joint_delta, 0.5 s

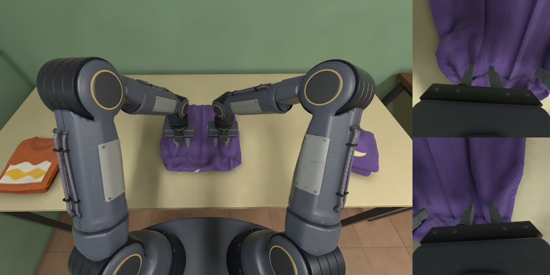R joints -12 47 10 96 -34 50 44, 475 -63 36, 0 1 -100, 0 -100 -1, 34. L joints -24 44 -13 98 -15 44 26, 472 98 38, -1 0 -100, 0 -100 0, 34. Torso joints 476. Base. Head 0 54. Camera 46 0 680, 58 0 -81, 0 -100 0

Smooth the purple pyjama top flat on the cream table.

R500513492508493480507501 L505517499502499477501500 B500500500
